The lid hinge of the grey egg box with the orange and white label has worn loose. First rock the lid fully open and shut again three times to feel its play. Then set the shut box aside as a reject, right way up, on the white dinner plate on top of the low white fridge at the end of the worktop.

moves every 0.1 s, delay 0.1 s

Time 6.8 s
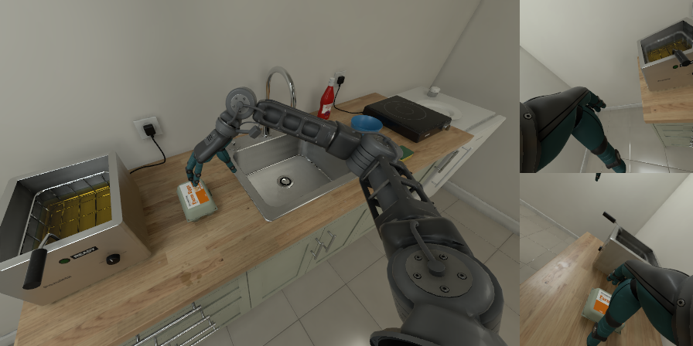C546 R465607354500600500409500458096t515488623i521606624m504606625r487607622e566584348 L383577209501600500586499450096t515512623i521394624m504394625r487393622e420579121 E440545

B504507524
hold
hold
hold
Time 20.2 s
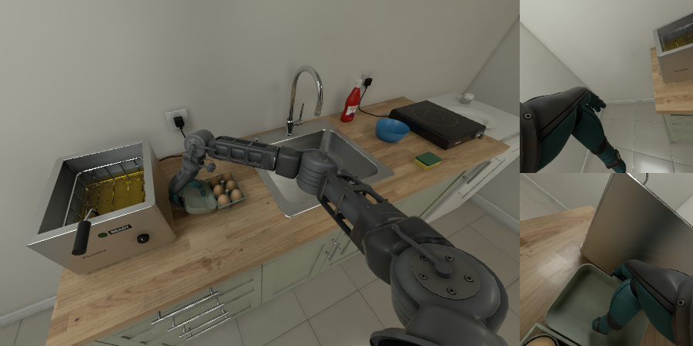C546 R438645363513599506412514455063t515508624i521586625m504586625r488586622e536595345 L383577209501600500586499450096t515512623i521394624m504394625r487393622e419579123 E440545

R500499500
hold
R500496500
R501490500
R503483502
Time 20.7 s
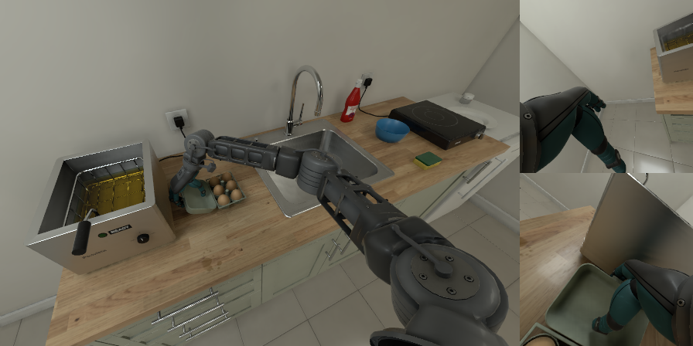C546 R438644363512599506412514455063t515508624i521586625m504586625r488586622e536594345 L383577209501600500586499450096t515512623i521394624m504394625r487393622e419579123 E440545

R505479503
R510476506498500503500
R517474509495500509500
R524476513493500514500
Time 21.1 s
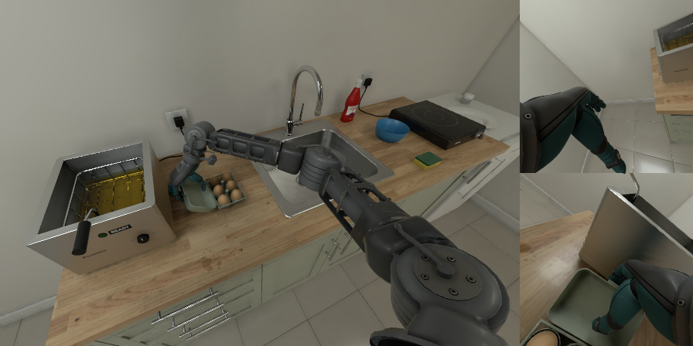C546 R441635364510599505412511454063t515508624i521586625m504586625r488586622e542592347 L383577209501600500586499450096t515512623i521394624m504394625r487393622e420579123 E440545

R529480515491500517500
R531483516490500518500
R533484518490500518500
R535491519490500518500
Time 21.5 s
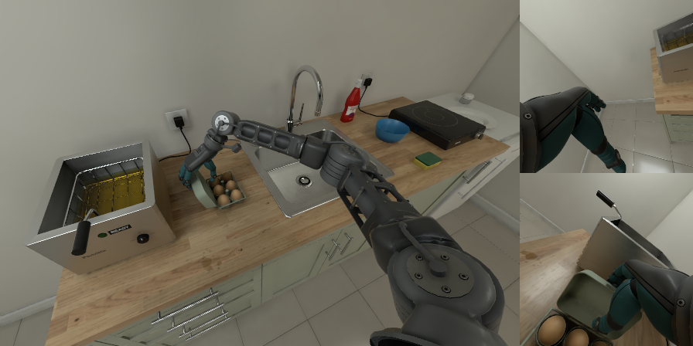C546 R451627369486599493412484454063t515508624i521586625m504586625r488586622e559592348 L383577209501600500586499450096t515512623i521394624m504394625r487393622e420579123 E440545

R536502519490500518500
R535514519490500518500
R533523518490501518500
R529527516490501518500
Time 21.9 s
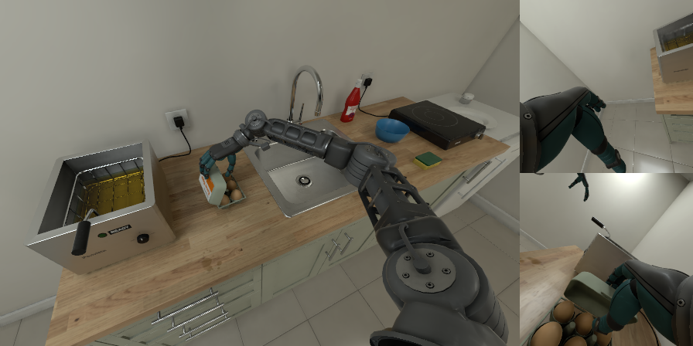C546 R464628376462590480420457458063t515508624i521586625m504586625r488586622e572593345 L383577209501600500586499450096t515512623i521394624m504394625r487393622e419579123 E440545

R525528513491500517500
R518525510493500514500e500515496
R511520506496500509500e498511497
R506514503498500505500
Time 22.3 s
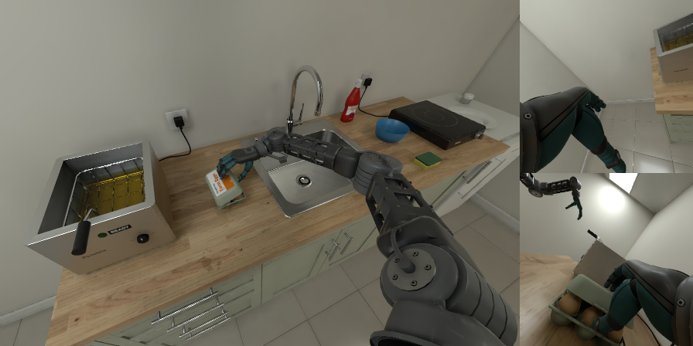C546 R473638381444577471431436465063t515508624i521586625m504586625r488586622e574598343 L383577209501600500586499450096t515512623i521394624m504394625r487393622e419579123 E440545

R503509501
R501505501
R499502500
R498499499
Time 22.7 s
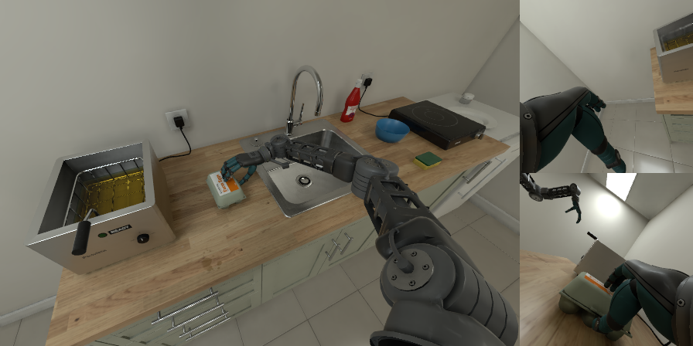C546 R474641381441575470433434465063t515508624i521586625m504586625r488586622e573600343 L383577209501600500586499450096t515512623i521394624m504394625r487393622e419579123 E440545

R496497498
R496493497500500499500
R496489498501500497500
R493484497503500494500
